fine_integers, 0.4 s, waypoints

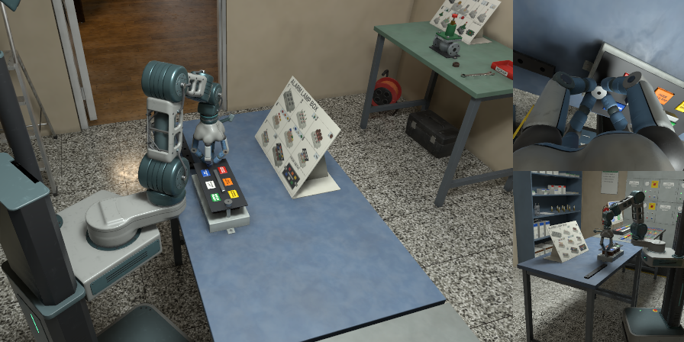R 491 43 107, 0 0 -100, -78 -63 1, 19, tips 0 -18 156, 19 0 157, 0 20 157, -19 0 156. Base. Camera -405 -927 1045, 61 52 -60, 66 -75 3
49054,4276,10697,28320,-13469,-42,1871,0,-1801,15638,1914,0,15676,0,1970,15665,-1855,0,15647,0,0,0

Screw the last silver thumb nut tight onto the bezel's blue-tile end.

49062,4246,10815,28477,-13130,-50,1880,0,-1932,15615,2061,0,15676,0,2120,15666,-1925,0,15654,7,0,0
